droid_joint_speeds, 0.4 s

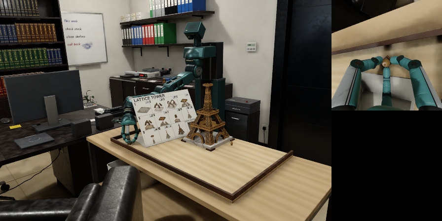R joints 3 65 28 48 -59 119, 755 71 34, 18 22 -96, -67 -68 -29, 22, tips 0 -20 152, 16 9 152, -18 10 152. Torso joints 497. Base. Camera 1550 1257 594, -66 -71 -26, -73 69 -4

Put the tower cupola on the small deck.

[0.05, -0.11, 0.23, -0.03, -0.12, 0.07, 0.95, 0.000, 0.000, 0.000, 0.000, 0.000, 0.000, 0.000, 0.000, 0.000, 0.000, 0.000, 0.000, 0.000]
